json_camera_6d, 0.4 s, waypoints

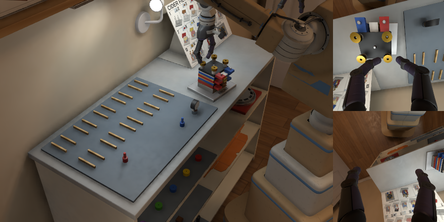R 503 -400 1482, 0 79 62, -85 33 -41, 126, tips 0 -74 146, 0 74 147. L 149 -211 1423, 0 79 62, -68 45 -58, 34, tips 0 26 146, 0 -25 146. Base. Camera 871, 0 -78 -62
{"right": {"position": [0.503, -0.400, 1.482], "rotation": [0.525, 0.525, -0.670, -0.851, 0.327, -0.410], "gripper": 0.126, "thumb": [0.000, -0.074, 0.146], "index": [0.000, 0.074, 0.147]}, "left": {"position": [0.149, -0.211, 1.423], "rotation": [0.736, 0.419, -0.532, -0.677, 0.454, -0.579], "gripper": 0.034, "thumb": [0.000, 0.026, 0.146], "index": [0.000, -0.025, 0.146]}, "base": [0.000, 0.000, 0.000]}

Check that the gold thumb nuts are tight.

{"right": {"position": [0.503, -0.400, 1.482], "rotation": [0.525, 0.526, -0.669, -0.851, 0.327, -0.410], "gripper": 0.126, "thumb": [0.000, -0.074, 0.146], "index": [0.000, 0.074, 0.147]}, "left": {"position": [0.144, -0.214, 1.428], "rotation": [0.931, 0.229, -0.283, -0.364, 0.572, -0.735], "gripper": 0.033, "thumb": [0.000, 0.026, 0.146], "index": [0.000, -0.024, 0.146]}, "base": [0.000, 0.000, 0.000]}
